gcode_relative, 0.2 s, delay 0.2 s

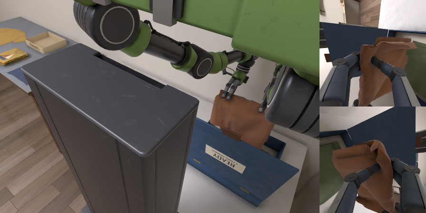R 560 -147 341, -88 -1 -47, -46 21 86, 3, tips 0 9 139, 12 29 146, -12 29 146. L 558 26 341, -84 0 -54, 54 0 -84, 3, tips 0 3 142, 12 -18 147, -12 -16 147. Base. Camera -230 -182 965, 59 45 -67, 62 -79 2

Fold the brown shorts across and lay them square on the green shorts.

T1 G91 G1 X0.0 Y0.0 Z0.0 A0.0 B0.0 C0.0 S0.0
T2 G91 G1 X0.0 Y0.0 Z0.0 A0.0 B0.0 C0.0 S0.5
M100 (base) 0.0 -11.6 0.0
